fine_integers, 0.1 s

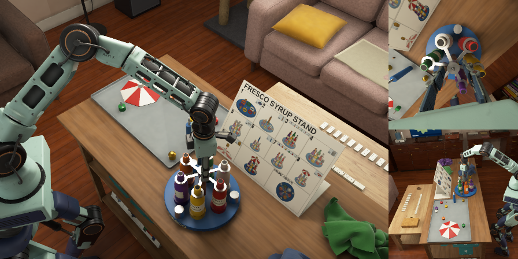R 576 -47 176, 0 0 -100, -10 -100 0, 53. Base. Camera 376 -715 1184, 16 63 -76, 97 -26 -1
57610,-4665,17628,-31332,1518,23,5277,0,0,0

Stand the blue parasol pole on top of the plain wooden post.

57656,-3331,20328,-31368,1108,-110,5273,2,0,0
